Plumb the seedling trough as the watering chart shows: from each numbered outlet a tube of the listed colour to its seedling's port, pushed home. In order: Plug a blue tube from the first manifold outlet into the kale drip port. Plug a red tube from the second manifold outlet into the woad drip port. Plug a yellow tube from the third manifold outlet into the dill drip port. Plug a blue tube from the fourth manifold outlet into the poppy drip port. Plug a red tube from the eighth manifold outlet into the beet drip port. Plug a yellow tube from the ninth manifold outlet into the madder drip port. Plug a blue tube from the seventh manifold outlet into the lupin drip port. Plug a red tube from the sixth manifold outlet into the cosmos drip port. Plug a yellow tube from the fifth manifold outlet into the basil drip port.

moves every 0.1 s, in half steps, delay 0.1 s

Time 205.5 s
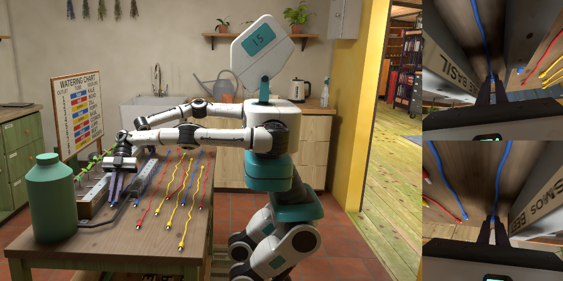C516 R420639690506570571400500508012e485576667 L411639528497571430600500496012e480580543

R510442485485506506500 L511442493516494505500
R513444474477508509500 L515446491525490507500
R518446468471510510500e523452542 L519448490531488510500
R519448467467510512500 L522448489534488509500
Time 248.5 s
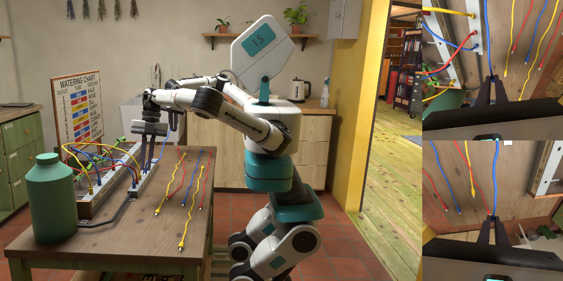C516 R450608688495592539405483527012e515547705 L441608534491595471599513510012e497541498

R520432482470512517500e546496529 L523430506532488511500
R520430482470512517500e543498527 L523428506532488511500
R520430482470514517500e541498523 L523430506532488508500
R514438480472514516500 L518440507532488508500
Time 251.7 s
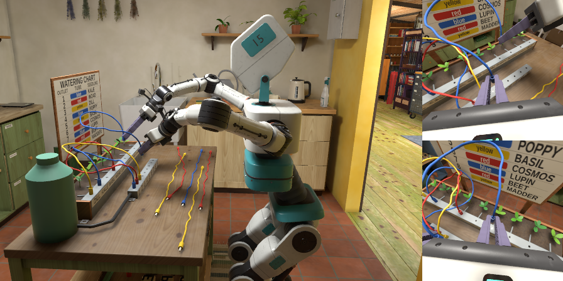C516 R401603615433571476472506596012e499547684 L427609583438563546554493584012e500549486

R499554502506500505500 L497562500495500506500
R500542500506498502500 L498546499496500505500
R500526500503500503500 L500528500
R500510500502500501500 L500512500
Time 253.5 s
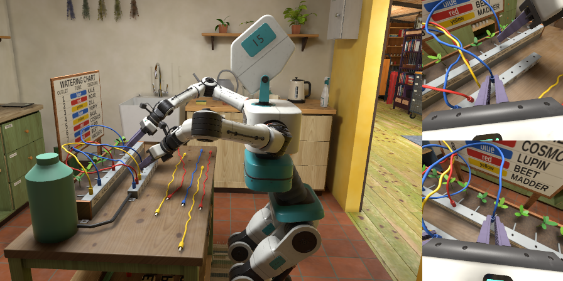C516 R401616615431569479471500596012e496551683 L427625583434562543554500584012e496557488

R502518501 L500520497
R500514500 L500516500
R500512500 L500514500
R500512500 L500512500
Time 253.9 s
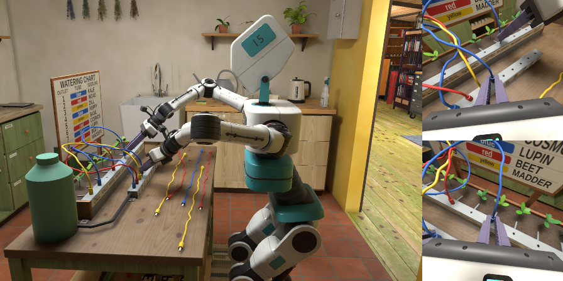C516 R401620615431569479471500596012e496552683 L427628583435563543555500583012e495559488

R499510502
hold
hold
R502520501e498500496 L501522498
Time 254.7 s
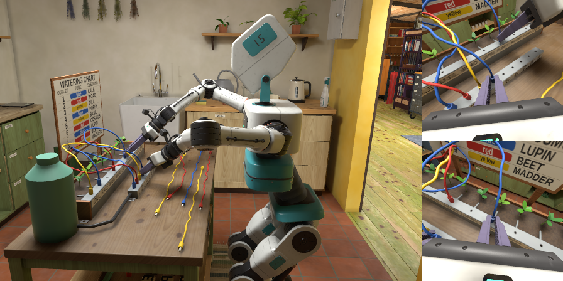C516 R401623615428567479471500596012e495554684 L427631583433560544555501583012e494564487

R496540502 L497542500
R497528500 L498530499
R502514501 L501516498
R502504501 L501506498e501476506
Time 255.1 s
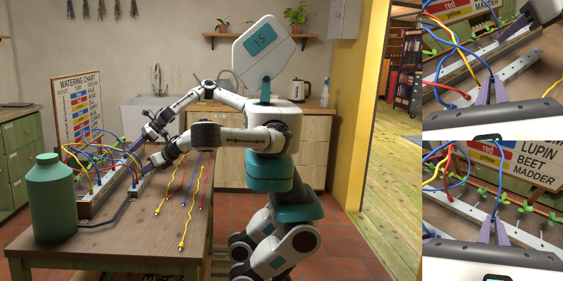C516 R401623615429567479471500596012e495554684 L427631583434561544555500583012e494564487

R502496501 L501498498e500474510
Le500488503
R500500503 L501502498
hold
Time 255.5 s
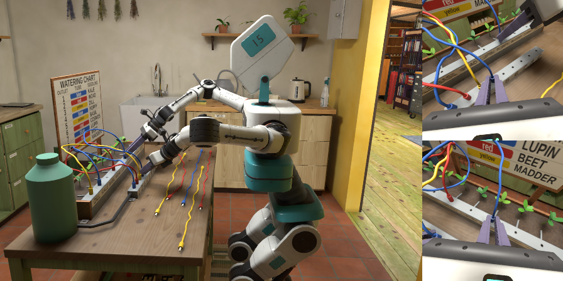C516 R401623615431569479471500596012e495554683 L427631583435563543555500583012e494562488

hold
R500500503500500500512 L501502498500500500512
hold
hold
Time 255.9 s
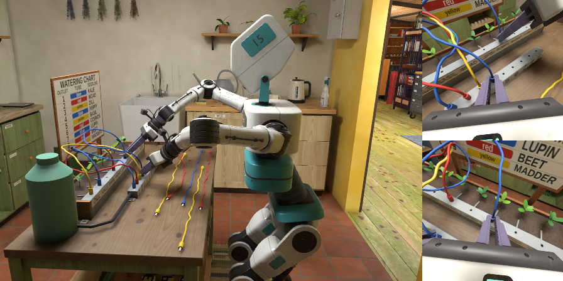C516 R401623615431569479471500596012e495554683 L427631583435562543555500583012e494562488

R500500500
L500502500
hold
R504494501501500498500 L504494498498500499500
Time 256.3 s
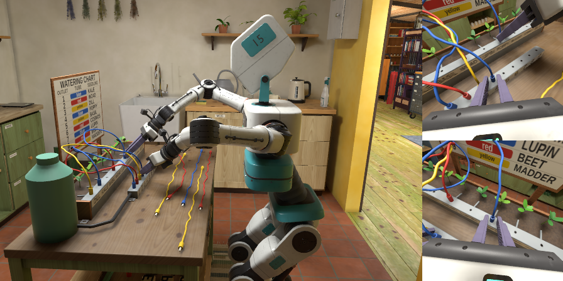C516 R401623615431569479471500596024e495554683 L427632583435563543555500583024e494562487

R513480503 L511484493496502499500
R522458505507496498500 L517474488494502498500
R528434507513492493500e523454503 L523466485490504497500
R526414509517488488500e524448496 L525466485488506496500
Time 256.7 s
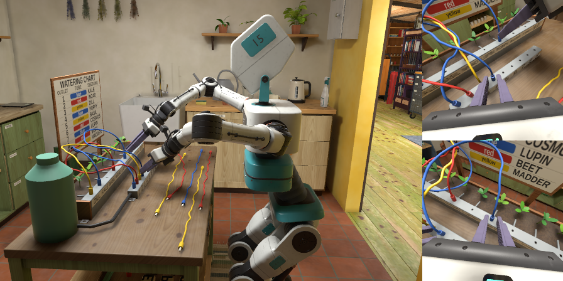C516 R405616616432571480469497595024e497551685 L430628581436565542556502583024e496559487

R523404506521484486500e520454488 L521468486488506496500e520448504
R522408508523482485500e512464482 L519472487484508495500
R524418515524482483500e509470479 L517472488481508495500
R529440524524482483500e509476486 L520472488479508494500
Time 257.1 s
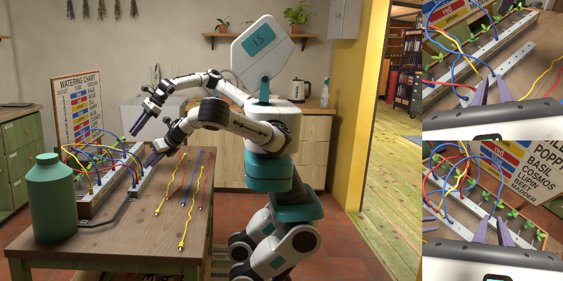C516 R410596618442580485457486589024e501541683 L434620578441571538561509579024e501548487

R535470536524482483500e511484499 L524472483474512491500
R538492549524482486500 L525470482469514490500
R541504557524482486500 L528468481468514489500
R544506557523484485500 L530466483468514489500
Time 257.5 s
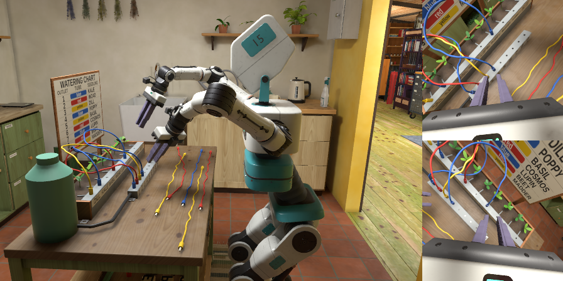C516 R418590627453588493443476579024e504537682 L439614574448581527569520570024e505538490

R544508557523484485500 L531466481468516489500
R541508557525482485500 L529468480465516489500
R543508558525484485500e516490513 L529468480465514489500
R542512560524484483500e517490514 L526472480468514489500
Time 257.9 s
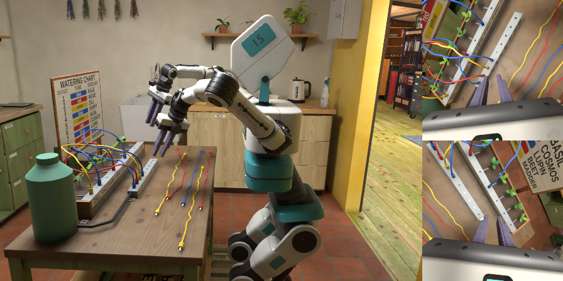C516 R427592639464593503430471565024e507537687 L446606570457590511578530555024e507532495

R539518563524482483500 L525482479468516489500
R535530567525482485500 L522500476468514489500
R534540572527482483500 L520516475469514490500
R533546573528480481500 L519528477469514490500e491492536
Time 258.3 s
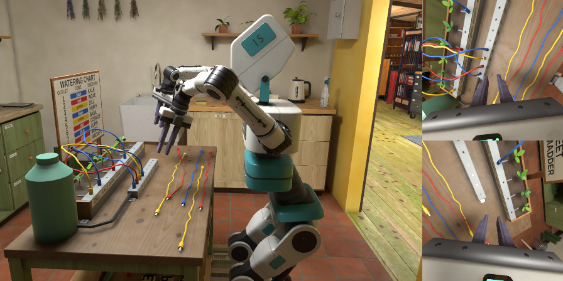C516 R436597654473595516419469549024e510536691 L452604565465593493586535537024e506527502

R529548575528480481500e509510518 L517532475468514492500
R531548576527480483500e509508518 L517532475468514492500
R531546576527480483500 L519532474469514490500
R529548575527480483500 L516530474469514490500
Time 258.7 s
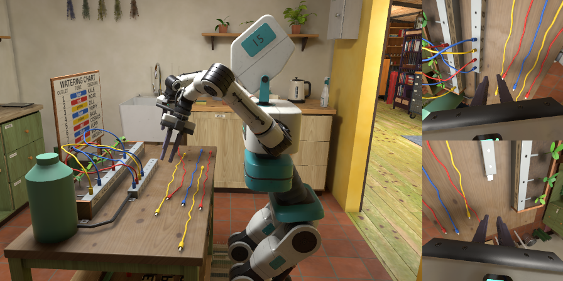C516 R443607670482593532409472530024e512539696 L456611560469592475591536519024e504526510

R529548575527482483500 L517530475469514490500
R529548575527482483500 L516532477469514490500
R527546574528480484500e501532524 L516532477469514490500
R523546567528480484500 L515534479469514490500
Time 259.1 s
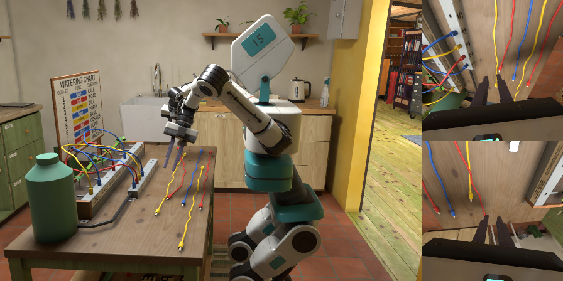C516 R449618687488587549403480511024e514543701 L459618554472586457595531501024e500527518

R519548559528480481500 L511538480469514490500
R515546551527480483500e488532508 L508542484469514490500e480522559
R510544544525482485500e488536508 L506544487472512493500e480524559
R509536536521484486500e487528503 L505536491477510494500
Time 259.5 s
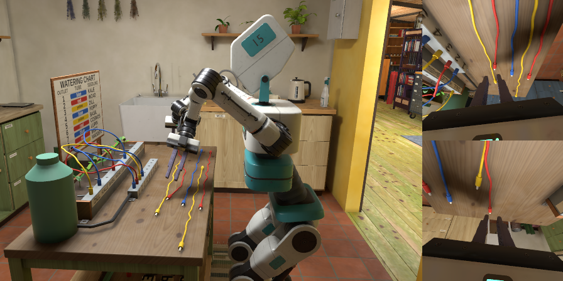C516 R453628699489576564401492492024e513550704 L462626550473576441596522484024e496531530

R507526523515488491500e492518501 L503526493484508495500
R503514513508494496500e496514502 L501516496490506497500
hold
R500500500501500498500 L500500500500500500500
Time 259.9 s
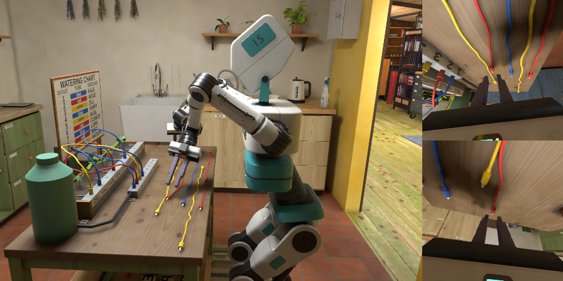C516 R454633704489571570401499485024e511555705 L462632549472569434596517477024e493535538

R500498500
hold
hold
R499514504 L498512496500502500500
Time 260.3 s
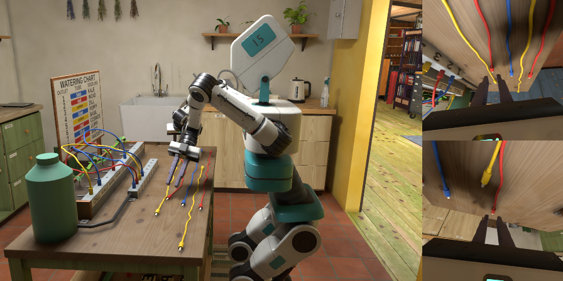C516 R454633704489570570401500485024e511555705 L462631549472570434596517477024e493535538

R499526507 L494526492500506500500
R500536510e500526510 L490536490500510500500e483524486
R498540512497498500500e501536514 L492538488500510500500e478532477
R498532509e501526511 L495530491e483526483
